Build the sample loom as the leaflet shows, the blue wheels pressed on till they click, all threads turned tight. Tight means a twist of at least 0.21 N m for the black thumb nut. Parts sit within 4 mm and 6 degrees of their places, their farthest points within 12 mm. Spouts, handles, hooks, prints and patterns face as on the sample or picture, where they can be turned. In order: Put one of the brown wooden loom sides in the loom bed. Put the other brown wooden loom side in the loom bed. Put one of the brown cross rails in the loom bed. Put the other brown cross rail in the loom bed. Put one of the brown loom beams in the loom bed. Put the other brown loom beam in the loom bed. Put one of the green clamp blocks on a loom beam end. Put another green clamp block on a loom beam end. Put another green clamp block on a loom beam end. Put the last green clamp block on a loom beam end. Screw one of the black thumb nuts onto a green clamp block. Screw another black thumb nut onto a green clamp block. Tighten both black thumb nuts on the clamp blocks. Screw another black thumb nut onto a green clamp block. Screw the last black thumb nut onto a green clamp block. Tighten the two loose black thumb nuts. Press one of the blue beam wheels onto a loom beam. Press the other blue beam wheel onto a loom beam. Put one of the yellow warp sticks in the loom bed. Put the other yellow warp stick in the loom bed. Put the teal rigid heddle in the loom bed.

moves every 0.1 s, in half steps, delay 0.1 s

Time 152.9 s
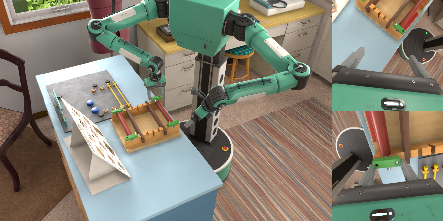C541 R479793622498600498409498459063e402710665 L527761541457585530557499582110e638707553

R498502504
R498500504
R498500504501500498510
R499500502500500500509
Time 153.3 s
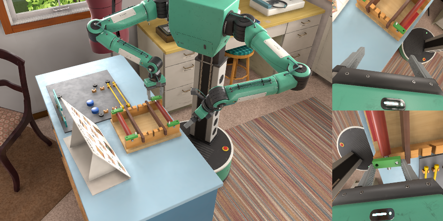C541 R479793622499600500409499459063e402710665 L527761541457585530557499582110e638707553

hold
hold
hold
R500496504
R500494504500498500500
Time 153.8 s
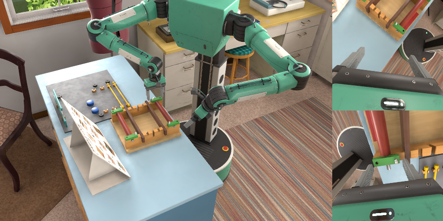C541 R479793622499600500409499459072e402710665 L527761541457585530557499582110e638707553

R498494504
hold
hold
hold
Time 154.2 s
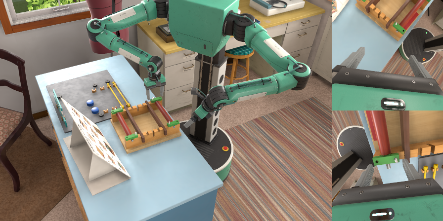C541 R479793623499600500409499458072e402709665 L527761541457585530557499582110e638707553

R497484501500498500500
R489468500500494500500
R467460497498484499500
R444460493498472499500
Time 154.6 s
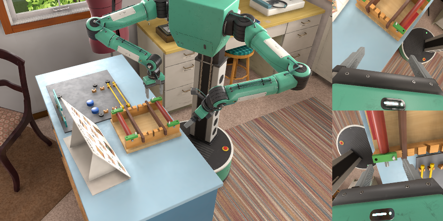C541 R477788622499600500411499455072e401707666 L527761541457585530557499582110e638707553

R430470490500464500500e477456544
R427482488500462500500e483464540
R427492488500464500500
R427496488500464500467
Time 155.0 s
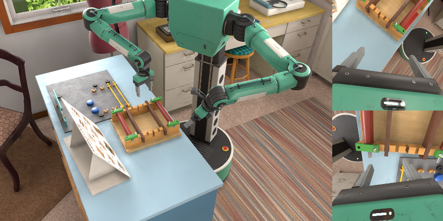C541 R462783619500600500426500433072e396699676 L527761541457585530557499582110e638707553

R427500488499462502500
R427502488499462502500
R427504488500462500500
R427504488500462500500
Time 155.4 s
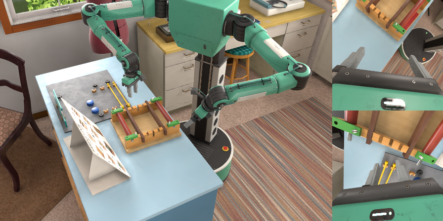C541 R446783616500600500447500415039e393696684 L527761541457585530557499582110e638707553

R427504488500462500500e494488519
R427504488500462500500
R428506486497462501500
R429510489497462501500
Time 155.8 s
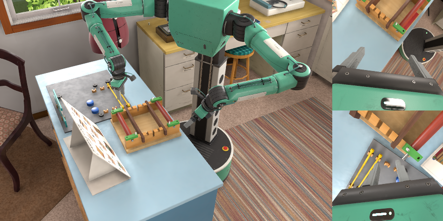C541 R430784613500600500473501404039e392694690 L527761541457585530557499582110e638707553

R429514489499462502500
R429518487500462500500
R428524486500464500500
R429532487499464502500
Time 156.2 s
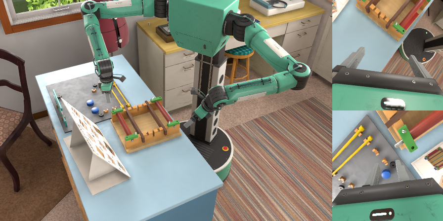C541 R414788611500600500501500400039e392695693 L527761541457585530557499582110e638707553

R442546493499468502500e504522486
R457554494500476500500e505524483
R476548496498486499500e505524483
R492532499e504518486
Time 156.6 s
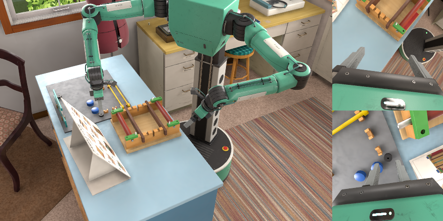C541 R403798609500600501522501402039e392700691 L527761541457585530557499582110e638706553

R499514502499500502500
hold
hold
hold
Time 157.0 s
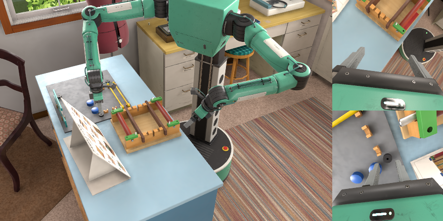C541 R402802608500600500523500403039e392702690 L527761541457585530557499582110e638707553

R502512501
R502526501
R501540503
R501548503
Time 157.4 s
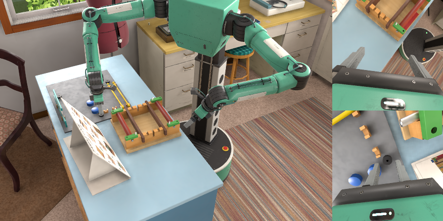C541 R402806608500600500523500403039e393703689 L527761541457585530557499582110e638707553

R501540503
R499526502
R501514503
hold
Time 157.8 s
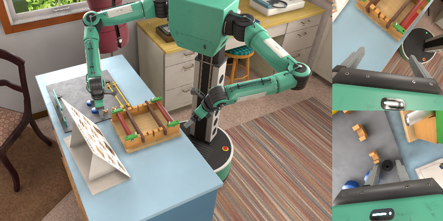C541 R402814609500600501523501403039e394708687 L527761541457585530557499582110e638707553

hold
R500498500499500502461
hold
hold
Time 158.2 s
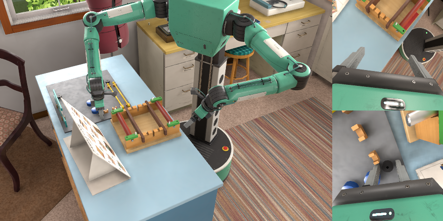C541 R402814608499600500523500403039e394709686 L527761541457585530557499582110e638707553

hold
hold
hold
R501496503
R502482501e500488496
